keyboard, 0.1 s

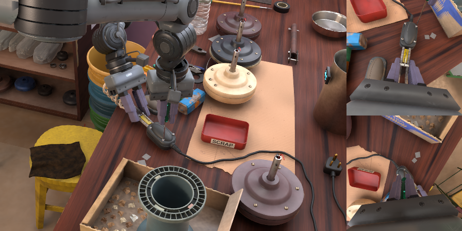R 46 674 752, 0 100 0, -97 0 -24, 13. L -18 760 850, 42 77 -48, -75 0 -66, 25. Camera 782, 6 66 75, 100 -9 0

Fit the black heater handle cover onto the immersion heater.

R> d1 e12 x12 L> x25
